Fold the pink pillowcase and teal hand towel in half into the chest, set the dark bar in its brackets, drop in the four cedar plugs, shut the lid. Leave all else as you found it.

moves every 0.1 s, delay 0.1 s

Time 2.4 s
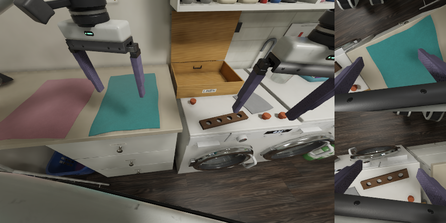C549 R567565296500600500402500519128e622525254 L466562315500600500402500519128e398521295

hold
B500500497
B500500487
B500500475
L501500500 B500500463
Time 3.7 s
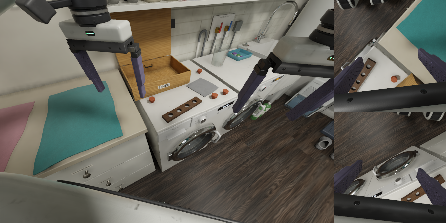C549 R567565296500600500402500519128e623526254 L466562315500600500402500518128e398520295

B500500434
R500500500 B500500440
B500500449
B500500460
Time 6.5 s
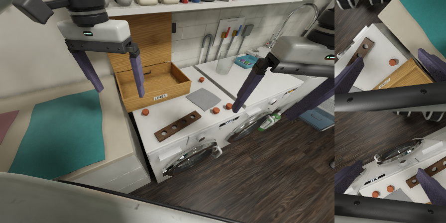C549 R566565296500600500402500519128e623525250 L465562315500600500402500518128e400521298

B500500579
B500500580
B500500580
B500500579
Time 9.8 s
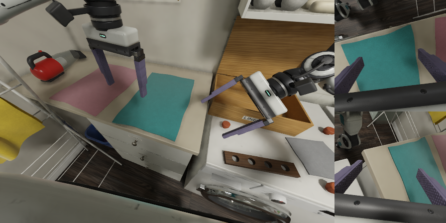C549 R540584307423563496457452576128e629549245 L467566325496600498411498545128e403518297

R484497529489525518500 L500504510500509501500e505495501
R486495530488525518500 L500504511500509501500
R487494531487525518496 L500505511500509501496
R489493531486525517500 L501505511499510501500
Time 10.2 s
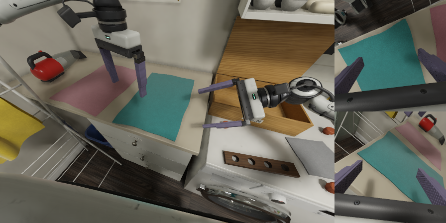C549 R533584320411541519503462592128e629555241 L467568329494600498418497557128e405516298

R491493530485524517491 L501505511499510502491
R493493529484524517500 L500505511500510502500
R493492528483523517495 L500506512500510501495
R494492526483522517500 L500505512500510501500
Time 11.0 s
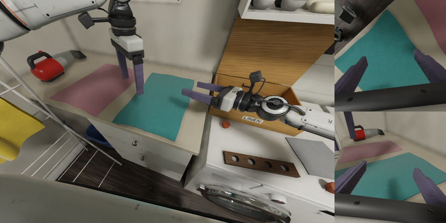C549 R526578345427519565568528568110e627550248 L467573340490599498439496579110e411519302

R497500517480521516495e485471523 L500506513500511501495e503502501
R496502514480521515500 L500506514500511501500
R496503511479520515495 L501506514499512502495
R497505510479520515500 L501507515499513502500
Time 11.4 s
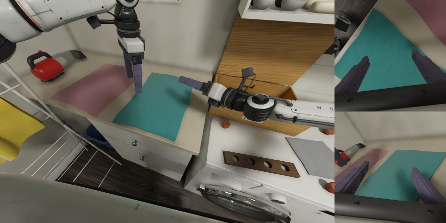C549 R525578352444525579572562531100e621537259 L467575346487599499454495589100e415520304

R497506508480520513495 L501507515500512502495
R497506506482518510500 L500506513500511501500
R498505504485516508495 L500505511500509501496
R500505503487514507500 L501504509500508501500
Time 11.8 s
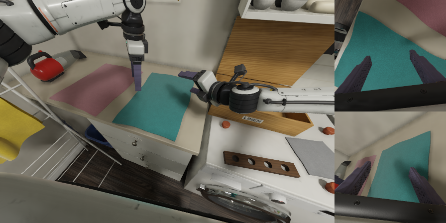C549 R523580356462540583560579489090e612529267 L468578352485599500472496596090e420522306

R501505503489512506496 L501503509500507501495
R501505504488514505500 L500504510500508501500
R502506503485517505495 L500506511499510501495
R503507503481520506500 L500507513499511502500
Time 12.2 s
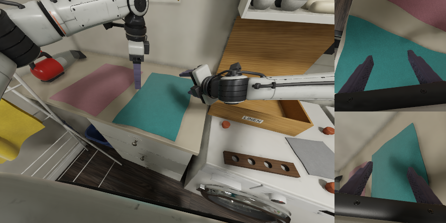C549 R524583357475553581547580462081e605525272 L468580356483599501484496599081e422523307

R505507502479522507495 L501507515500512502495
R505508500478522507500 L501506516500513502500
R503507498477522507500e474493511 L500506516500513502500
R501506497475521508500e474497511 L501507515499512501500
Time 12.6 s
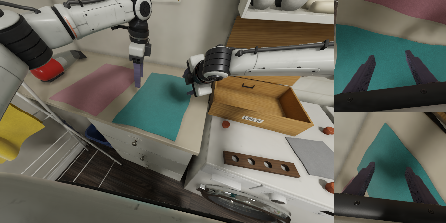C549 R526586358493574566522566428071e594520277 L468583363481598503502497600071e427524308

R499505495475519510500 L501507514499512501500
R497504494475518512500 L501506513500511501500
R495503494476516514500 L501505512500510501500
R494501495478513514500 L500504511500509502500
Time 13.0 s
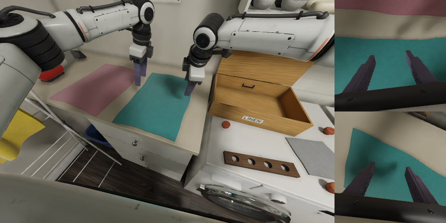C549 R525588356494595531485530406071e582523283 L469586369480598506523499597071e433527309

R495500496482511513500 L500504509500508501500
R496500498488508509500 L501503506500505501500
R497500499493505506500 L500501504500503500500
R498499500497502503500 L500500502
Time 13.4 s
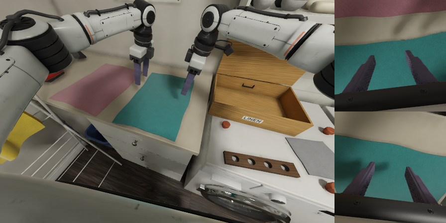C549 R522588354480598509468502405071e577528286 L469588373479597507532500595071e436527310

hold
R500500500500500500500
hold
hold
hold
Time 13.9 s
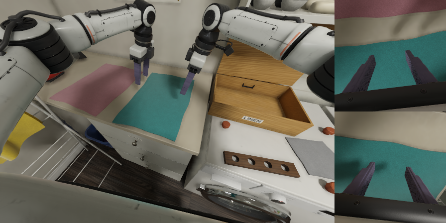C549 R522588354479597507467500406071e577528286 L469588373479598507533500594071e436527310

R499506500 L499506499
R498513499 L498513498e495502500
R496524498 L496524497500500501500
R496531497e503512501 L495531496500499501500
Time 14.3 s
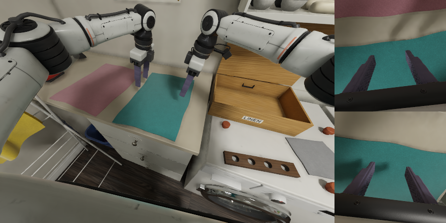C549 R522592354479597507467500406071e577529286 L468592373479597508533500594071e434528310

R496533497e501512502 L494533496500499500500
R496529498500499500500e500513501 L495529497
R497522498e499509501 L497522498
R499515499e500505500 L500515499
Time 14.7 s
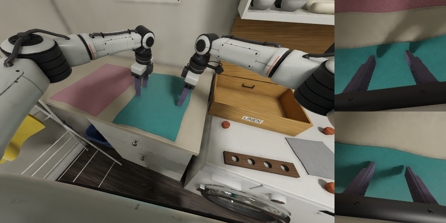C549 R520606353479597507468500405071e577536286 L466606371478597507532500595071e431534310

R500509499e501505500 L500510499
R500505500 L500505500
R500503500500500500497 L500503500500500500497
R500503500500500500496
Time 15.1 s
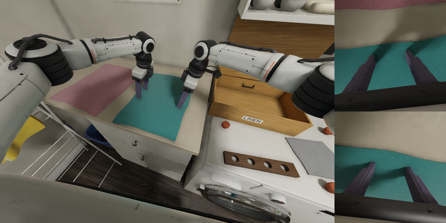C549 R520609353479597507468500405071e577537287 L466609371478597508532500595071e430536311

R500503500500500500509
L500502500500500500509
hold
hold
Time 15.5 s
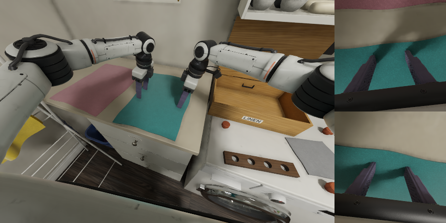C549 R520609353479597507468500405067e577537287 L466609371478597508532499595068e430536311

hold
hold
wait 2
R501503500500500499490 L499503500499500500490
R501504500500500499490 L499504501499500500490
